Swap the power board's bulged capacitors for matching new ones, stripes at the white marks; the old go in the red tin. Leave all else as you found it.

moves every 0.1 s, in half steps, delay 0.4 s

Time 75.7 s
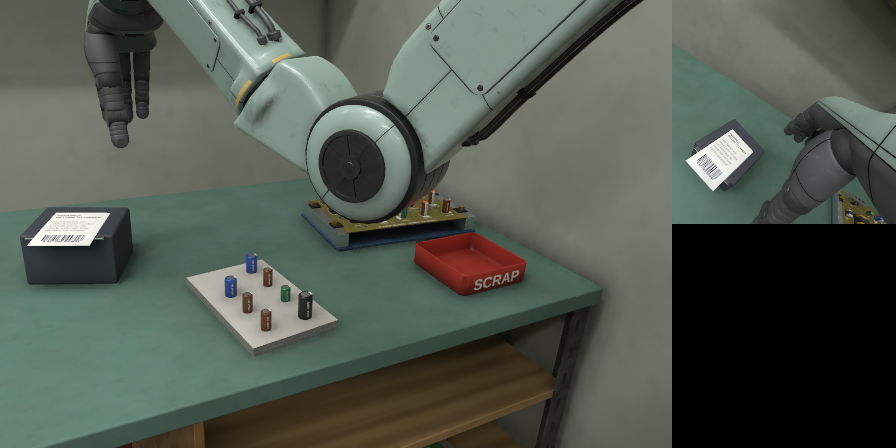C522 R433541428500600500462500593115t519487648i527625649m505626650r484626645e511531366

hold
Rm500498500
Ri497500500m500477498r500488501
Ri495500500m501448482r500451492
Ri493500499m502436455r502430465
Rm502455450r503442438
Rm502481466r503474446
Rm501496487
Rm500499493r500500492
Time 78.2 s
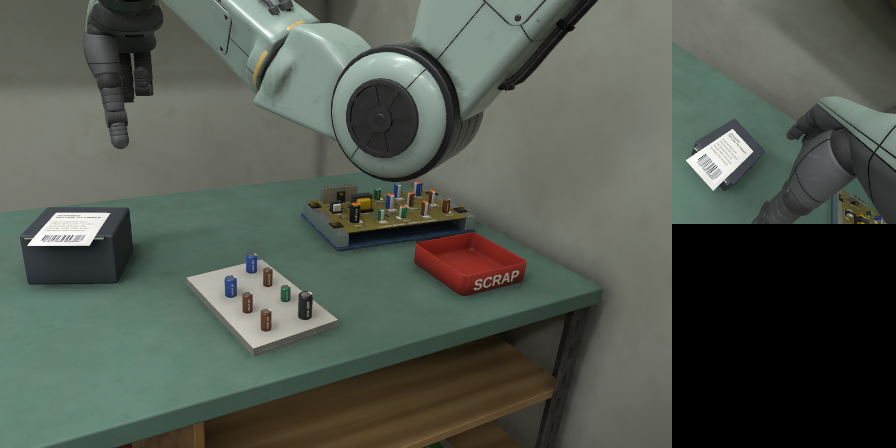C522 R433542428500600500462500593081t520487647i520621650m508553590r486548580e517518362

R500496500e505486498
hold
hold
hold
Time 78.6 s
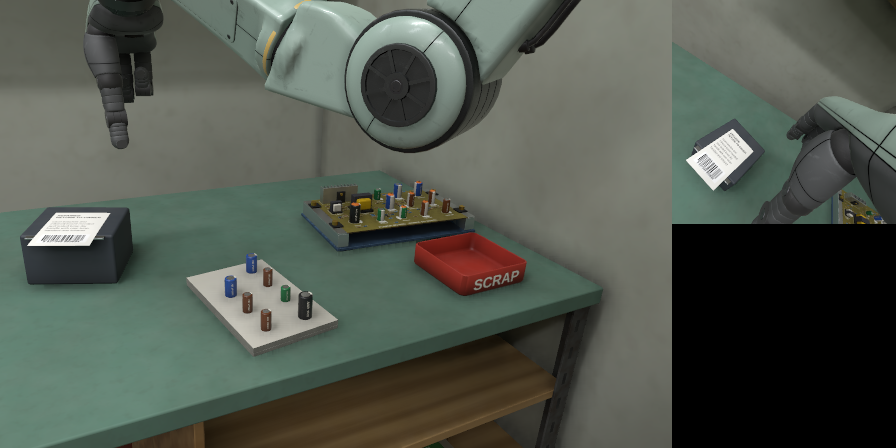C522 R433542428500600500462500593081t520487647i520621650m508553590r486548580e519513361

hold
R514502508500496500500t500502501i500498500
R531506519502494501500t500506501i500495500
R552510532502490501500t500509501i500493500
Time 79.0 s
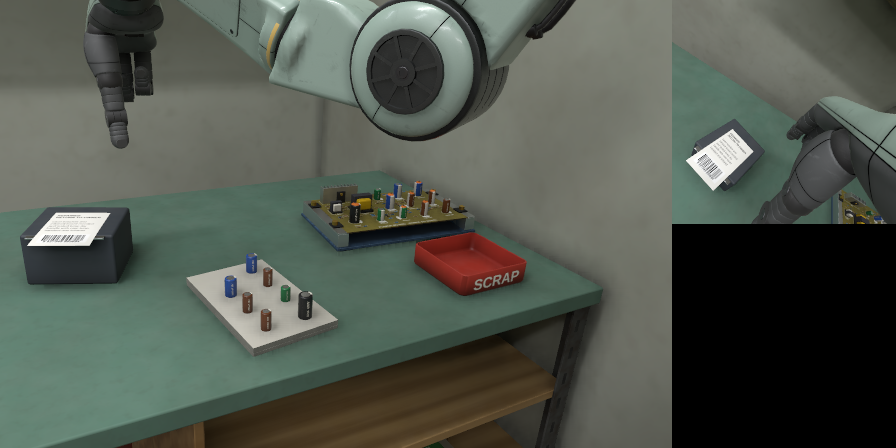C522 R433542428500600500462500593081t520487647i520621650m508553590r486548580e519512361

R566512540502486501500t500511501i500495499
R573516545502484501500t500509500
R574516545500484500500t500506499i500495499
R576516546500484500500t500504498i500493499
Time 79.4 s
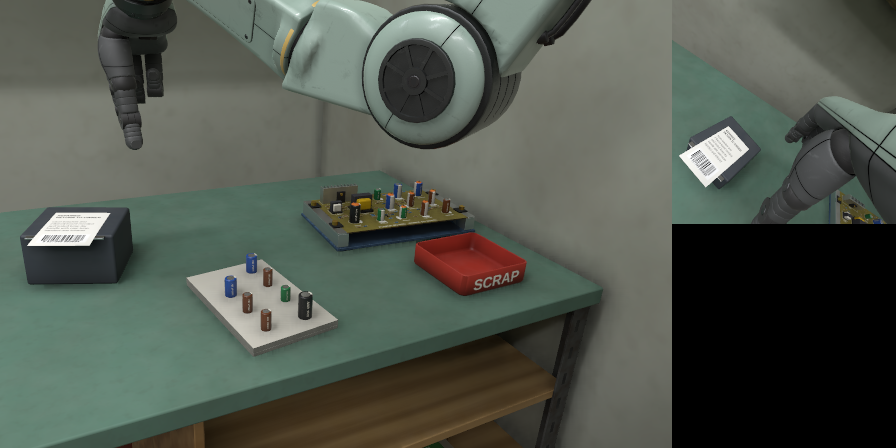C522 R441543433500600501457499590069t520494649i520612652m508553590r486548580e524515361

R574516545502484501500t500507500i500491500
R574516545502484501500t500509500i500490500
R576516546501484503500t500511500i500490500
R575516548501484503500t500511500i500489500
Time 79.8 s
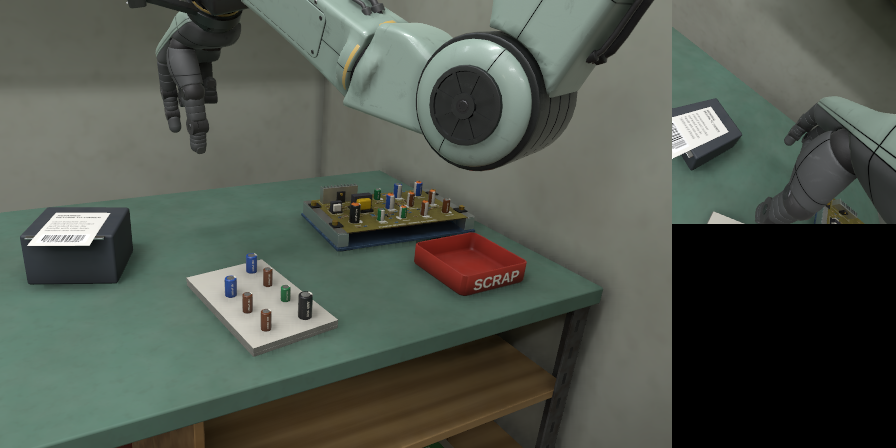C522 R456546442499600501447498585057t520503649i520605650m508553590r486548580e535519363

R574516545500484500500t500510500i500489500
R574516545502484501500t500510500i500489500
R575516548502484501500t500510500i500493500
R574518545500484500500t500510500i500495500
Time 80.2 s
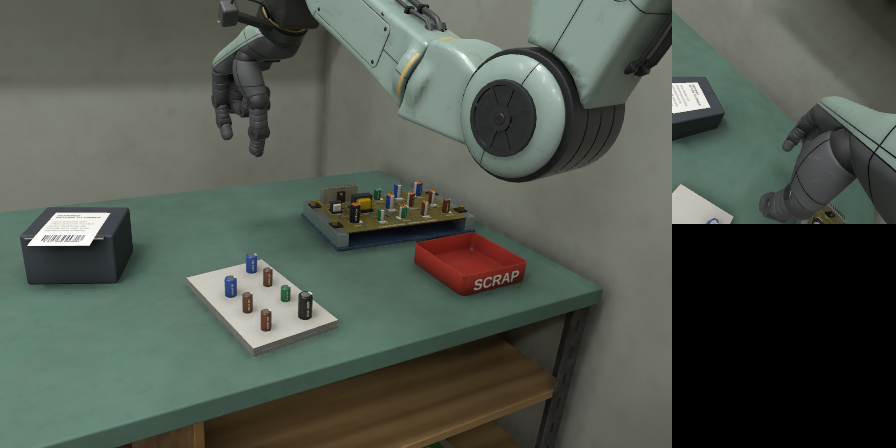C522 R473550452497600502436497577039t520515649i520592650m508553590r486548580e544520364

R574520545500484500500t500510500i500496500
R573526545500484500500t500505499i501490498m500500499r500500498
R569532543500486500500t500499500i500498500m500500501r500500499
R566538540501486498500t500501500m500500501
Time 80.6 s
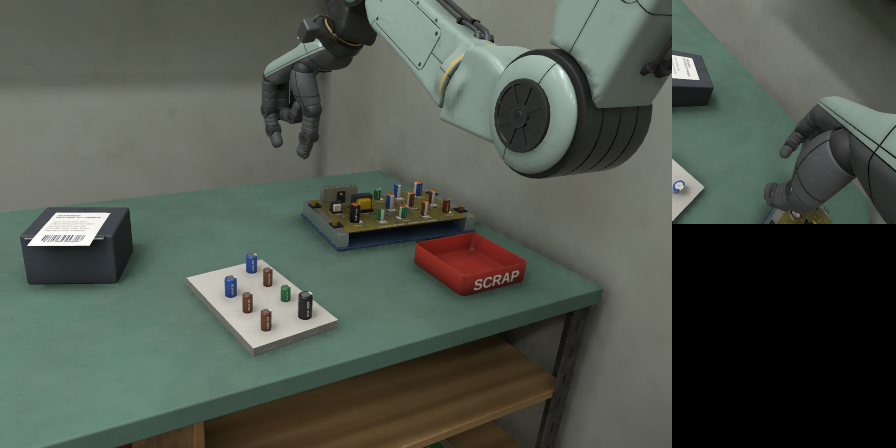C522 R489554462497600503427496568021t520527649i520582650m508552590r486548580e550520368

R560540538501488498500t500506499i500496499m500500499
R546532530500490500500t501517496i502485496m500500496r500500497
R533522520502494501500t500501500i500502500m500501500r500500501
R518510509m500500502
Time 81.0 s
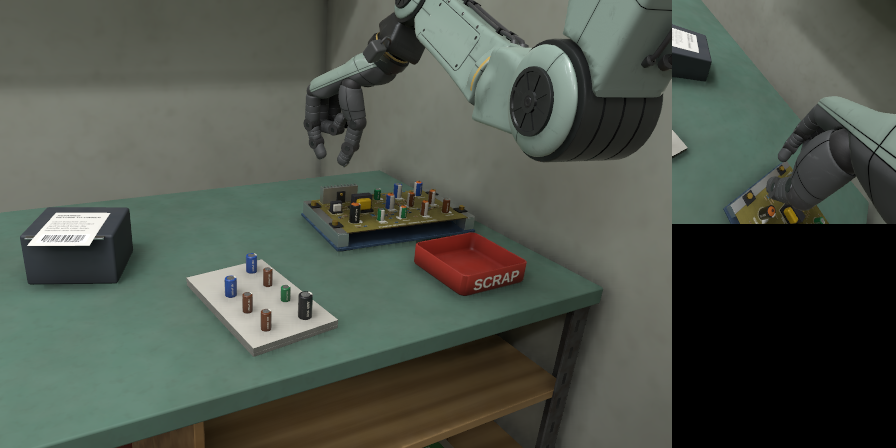C522 R505561472496600502419496559015t520531649i521578650m508552590r487548579e555518374

Rt499492502r500500502
R498500499
hold
R500504500
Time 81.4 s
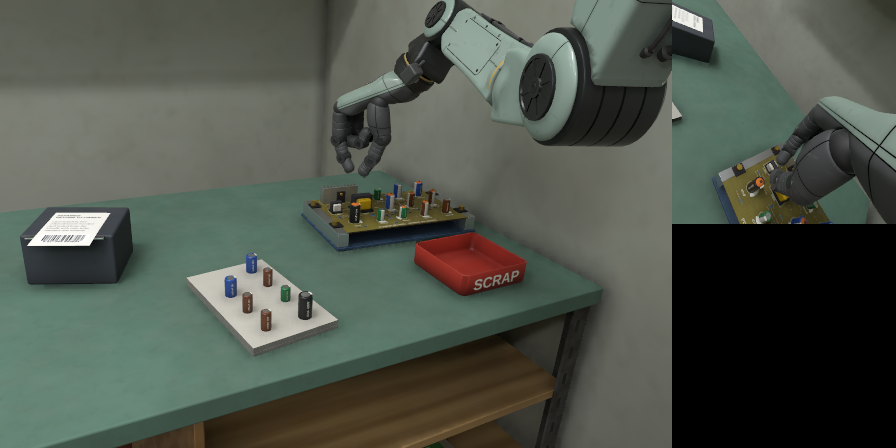C522 R513566477496600503416495555008t520537648i521576649m508553589r487548579e558517378

R500520500498498499500
R498542499
R498562499500500500500
R500570500
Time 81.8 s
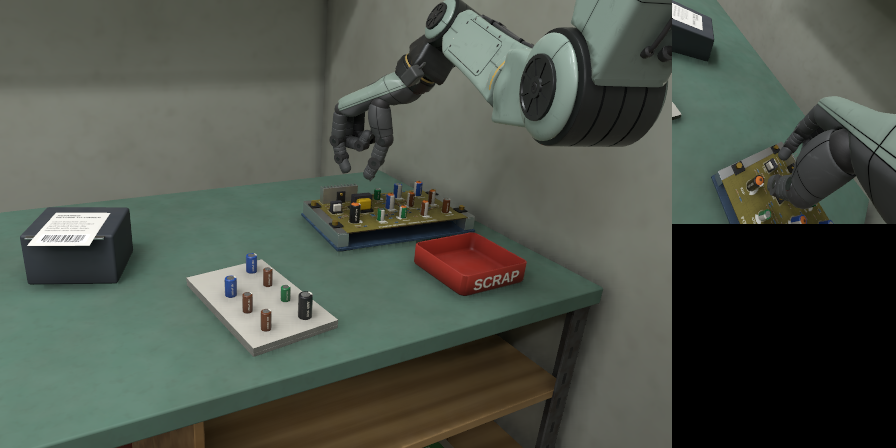C522 R513567477496600503417495555012t519534648i521579650m508552590r487548580e558517378

R500558500
R500538500
R500518500
R501506498
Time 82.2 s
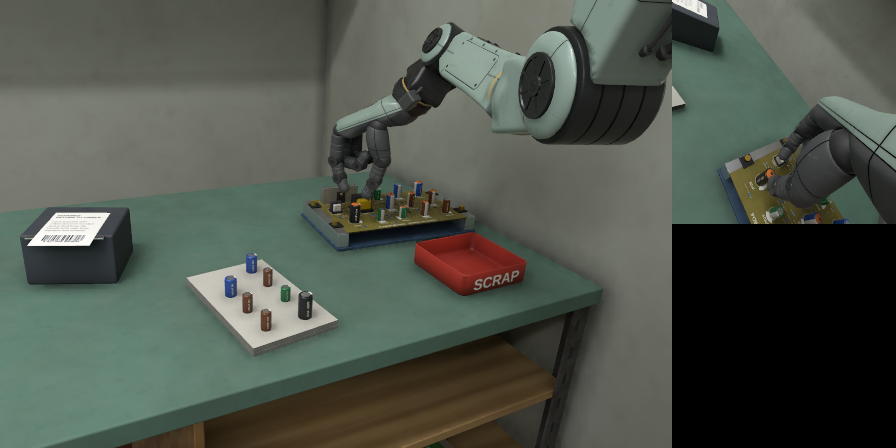C522 R512579476496600502416496554012t519534648i521579650m508552590r487548580e557517379

hold
R500500500
Rt500502500
Rt500505500i500496500
